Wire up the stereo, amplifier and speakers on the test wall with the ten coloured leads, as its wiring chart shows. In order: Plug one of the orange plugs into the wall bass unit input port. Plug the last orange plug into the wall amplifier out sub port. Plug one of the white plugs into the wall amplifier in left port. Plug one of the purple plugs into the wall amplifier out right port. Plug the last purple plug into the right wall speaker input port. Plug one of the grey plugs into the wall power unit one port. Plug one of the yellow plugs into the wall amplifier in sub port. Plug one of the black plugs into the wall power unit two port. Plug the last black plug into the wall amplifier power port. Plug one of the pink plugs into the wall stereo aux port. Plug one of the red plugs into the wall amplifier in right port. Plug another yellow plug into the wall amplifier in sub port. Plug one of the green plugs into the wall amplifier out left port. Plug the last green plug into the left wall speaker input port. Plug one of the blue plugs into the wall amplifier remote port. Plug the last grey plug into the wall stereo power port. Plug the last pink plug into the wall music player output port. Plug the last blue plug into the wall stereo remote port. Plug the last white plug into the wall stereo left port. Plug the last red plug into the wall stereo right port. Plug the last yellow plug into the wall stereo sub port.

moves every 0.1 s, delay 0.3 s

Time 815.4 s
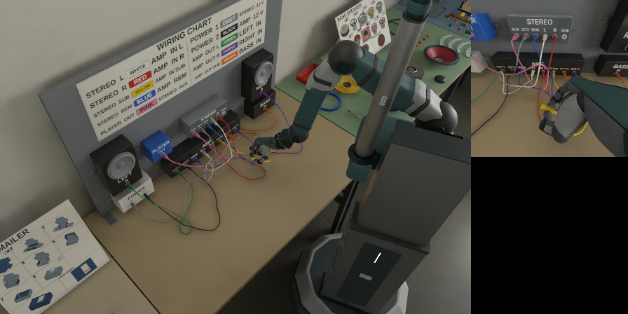C551 R518801495454579459459522588001t518534606i519556608m506545563e579674483

R495482516484522492500t501508496
R496482516485523493500t501509496i500491495
R496483516486523493500t502510495i500490494
R495483517487523492500t502512494i500489493
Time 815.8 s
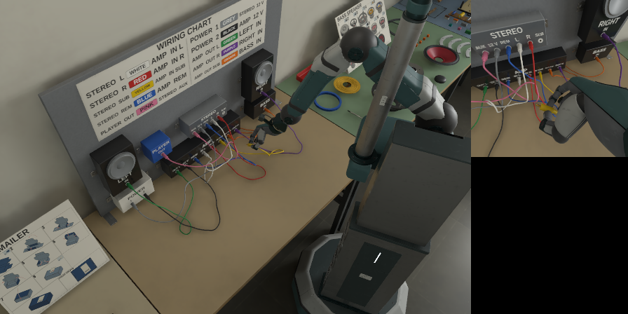C551 R515791501448573456490547588001t517535606i521555608m506545563e586663484

R495482517488524491500
R496482515489524491500i497490494
R495483515490523491500
R491487518491522492500
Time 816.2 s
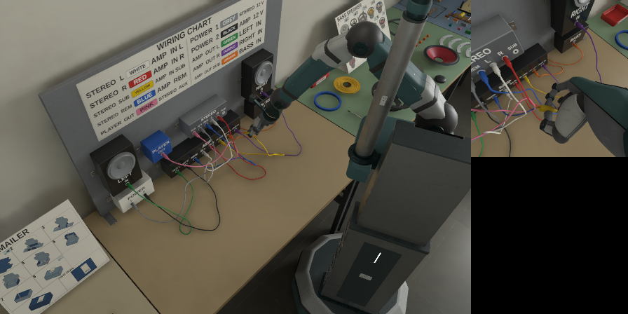C551 R513783508441571461526563573000t517535606i525554608m506545563e589660485

R486495521493520493500
R481507523496513495500
R477516525499506498500
R477517523500502500500
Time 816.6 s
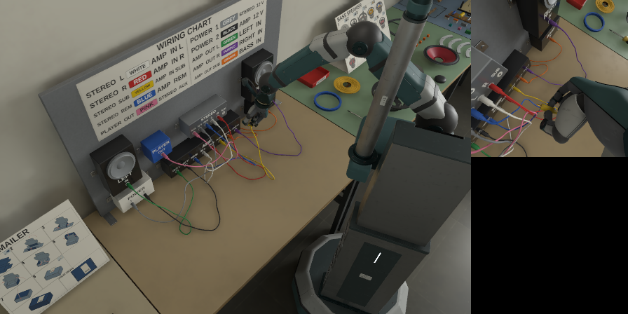C551 R509777516438573472556567549000t517535606i519555608m506545563e589661486

R480514520500502501500
R484510517
R486506514
R490503510500501500500t503509496i502491495
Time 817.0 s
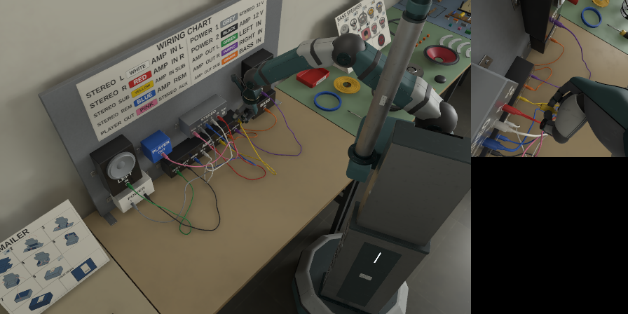C551 R500783526438575475563566542000t517535606i519555608m506545563e583674492

R494502507t503508496i502492495
R497501504t502507497i501493496
R498500502501500501500t501504498i500494497
hold
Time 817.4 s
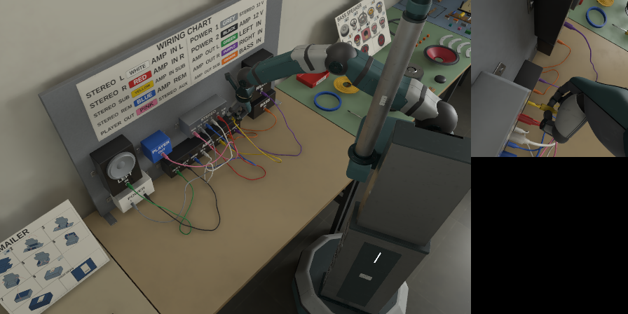C551 R494785532438575477564566540000t518535606i519556608m506545563e580683495

Rt501505498
R501500500500500500500
hold
hold
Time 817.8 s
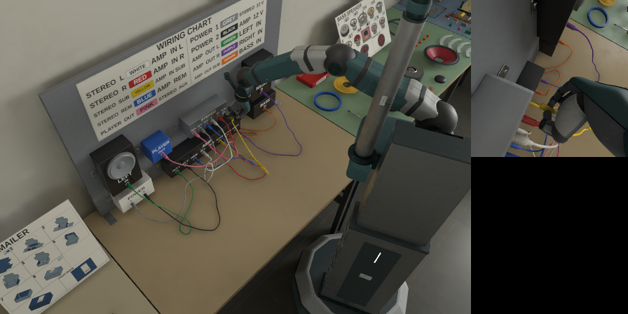C551 R493785533437574477563566541001t518534606i519556608m506545563e579685495

hold
hold
hold
R499499501501496500500
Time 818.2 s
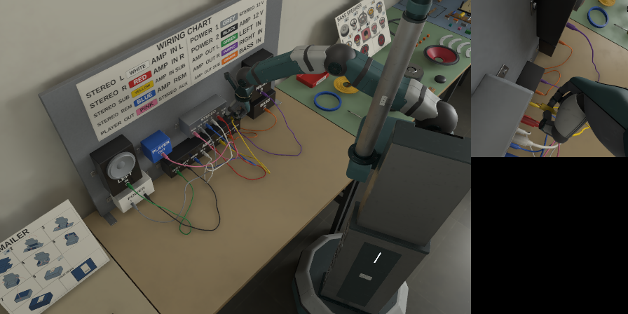C551 R494786533437574477563566541001t518534606i519556608m506545563e579685495

R497499502501493500500
R497500504
R497500504
R497500503
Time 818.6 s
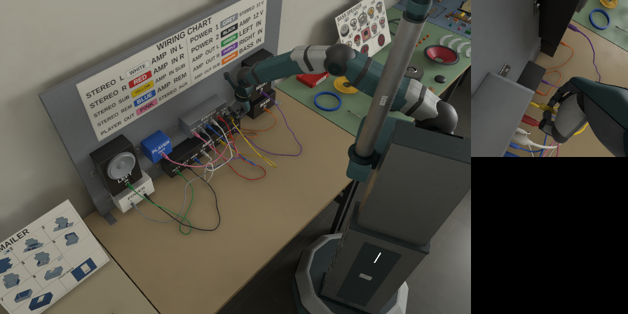C551 R493785533438574475561566544001t518534606i519556608m506545563e579685495

R497499503
R497499503
R498500502500500501500
R499500501502503504500
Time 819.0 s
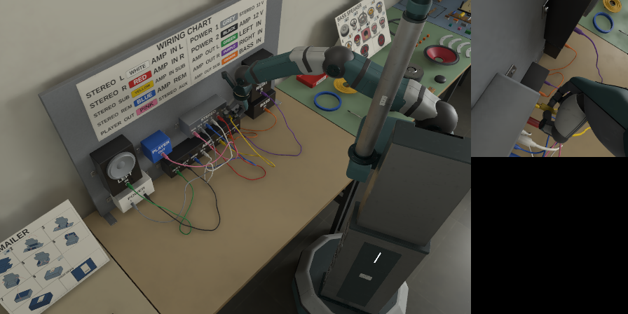C551 R492785534439575474561565545001t518534606i519556608m506545563e579687496

R499500501502506508500t500506498i501493496
R499499500503508509500t501507497i502492495
R500499500502507509500t501509496i502491494
R500499500501504505500t501510495i502490494
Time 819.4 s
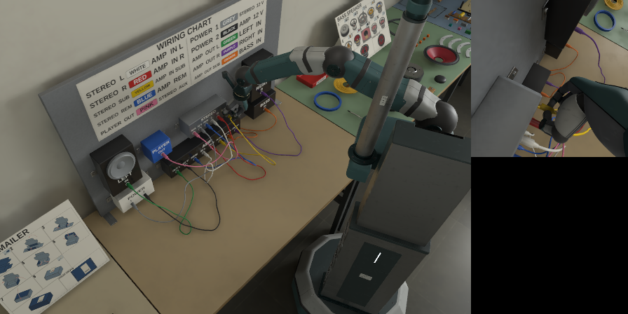C551 R491785535435572477559567544001t518534606i519556608m506545563e579687496

Rt501511495i501489494
Rt501511494i502489493
hold
hold
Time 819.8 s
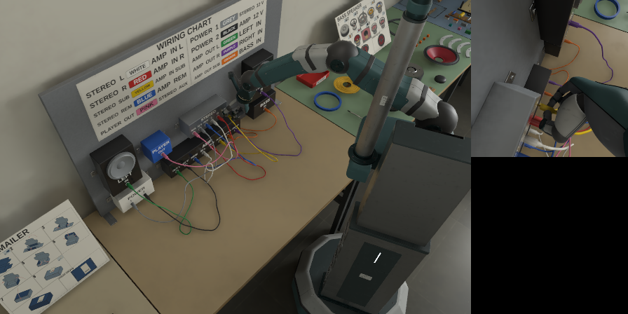C551 R490785535427566484556572541000t518535606i519556608m506545563e580682495

hold
R499499501
R498499501t502516491i501484489m500500501
R497498502t503519488i502481486
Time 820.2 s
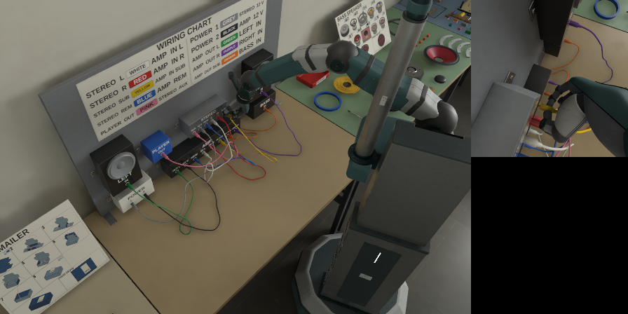C551 R491785535427566484556572541000t518535606i521556608m506545563e580682495

R495497504t503520488i503480486
R495497505
R495498506t503519489m500500499
R494499506
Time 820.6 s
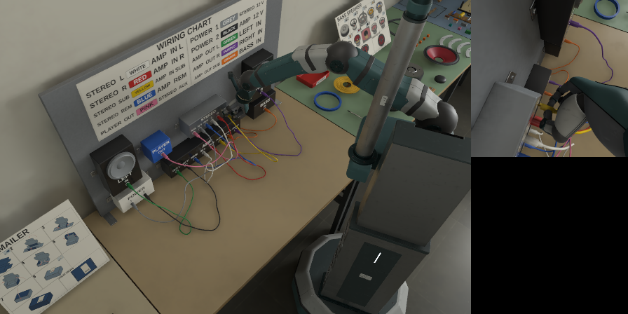C551 R490785535427566484556572541000t518536605i519555607m506545563e580682495

R493500505
R493500504
R494499502
R495497502500500501500
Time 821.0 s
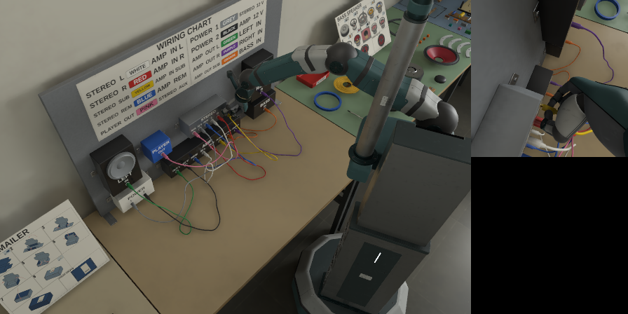C551 R489785537427566484556572541000t517536605i519556608m506545563e580684496

R496497502
R497497503
hold
R497498502
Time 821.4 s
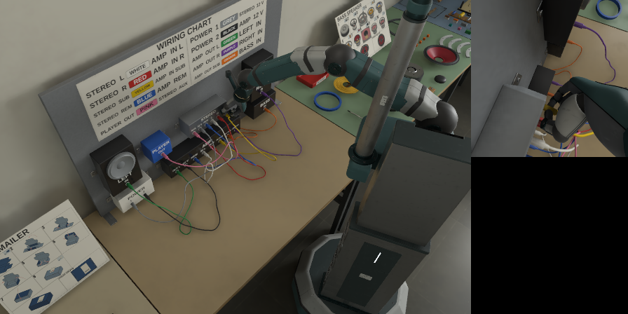C551 R488785537427566485556572541000t517537605i519556608m506545562e579685496

hold
R497498502
hold
hold
